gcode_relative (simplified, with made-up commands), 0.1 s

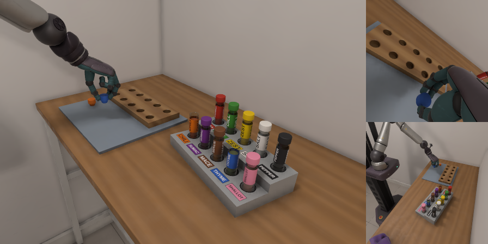R 480 298 109, 0 0 -100, 99 -10 0, 19, tips 15 31 124, 24 65 125, 6 64 125, -10 43 56, -22 42 51. Base. Camera 184 -438 435, 57 67 -48, 77 -64 2

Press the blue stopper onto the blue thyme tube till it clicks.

G91 G1 X6.1 Y-23.6 Z4.8 A0.0 B0.0 C0.0 S4.2
